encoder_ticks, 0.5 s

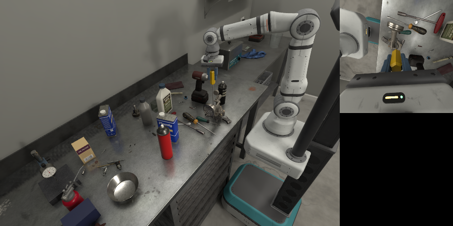R joints -19 1 105 1 79 90, 431 132 311, -7 -1 -100, 94 32 -7, 25. Torso joints 526. Base. Camera -59 950 853, 56 -53 -64, -74 -67 -10
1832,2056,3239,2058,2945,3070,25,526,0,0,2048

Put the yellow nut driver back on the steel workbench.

1833,2052,3233,2061,2953,3036,15,526,0,0,2048
